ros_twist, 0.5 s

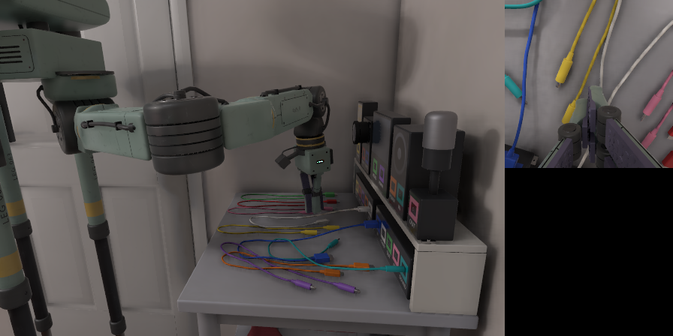R 701 113 58, 8 4 -100, -40 92 1, 0. Base. Camera 659 -620 350, -14 96 -26, 99 13 -4

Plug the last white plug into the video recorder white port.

twist: {linear: {x: 0.000, y: -0.001, z: -0.050}, angular: {x: 0.00, y: 0.00, z: 0.00}}
gripper: {position: 0.000}
cmd_vel: {linear: {x: 0.000, y: 0.000}, angular: {z: 0.000}}
